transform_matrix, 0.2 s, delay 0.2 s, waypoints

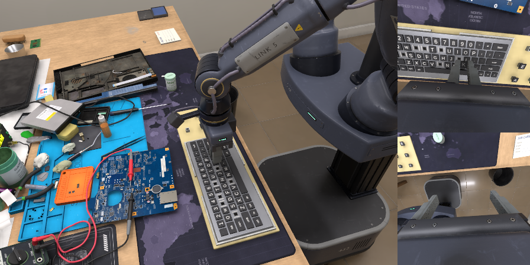R 392 -317 305, 0 0 -100, 0 -100 0, 110. L 501 156 58, 0 0 -100, 0 -100 0, 14. Base. Camera 634 619 596, -15 -71 -69, -97 26 -6
right matrix: 1.000 0.000 -0.002 0.392 0.000 -1.000 0.002 -0.317 -0.002 -0.002 -1.000 0.305; gripper: 0.110
left matrix: 1.000 -0.001 0.001 0.501 -0.001 -1.000 -0.003 0.156 0.001 0.003 -1.000 0.058; gripper: 0.014
base: 0.000 0.000 0.000

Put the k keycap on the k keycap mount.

right matrix: 1.000 0.000 -0.001 0.392 0.000 -1.000 0.001 -0.318 -0.001 -0.001 -1.000 0.305
left matrix: 1.000 0.000 -0.001 0.497 0.000 -1.000 0.001 0.167 -0.001 -0.001 -1.000 0.044; gripper: 0.000
base: 0.000 0.000 -0.001
